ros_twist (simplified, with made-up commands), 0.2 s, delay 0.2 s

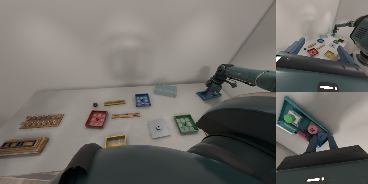R 322 -691 32, 0 0 -100, -69 72 0, 34. L 318 331 331, 32 -95 -7, -95 -32 -7, 110. Base. Head -25 45. Camera 103 -34 534, 64 -30 -71, -42 -91 0

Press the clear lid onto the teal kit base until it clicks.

right_twist: {linear: {x: 0.003, y: 0.009, z: 0.040}, angular: {x: 0.00, y: 0.00, z: 0.00}}
right_gripper: {position: 0.034}
left_twist: {linear: {x: 0.000, y: 0.000, z: 0.000}, angular: {x: 0.00, y: 0.00, z: 0.00}}
left_gripper: {position: 0.110}
cmd_vel: {linear: {x: 0.000, y: 0.000}, angular: {z: 0.00}}
head: {pan: 0.00, tilt: 0.00}
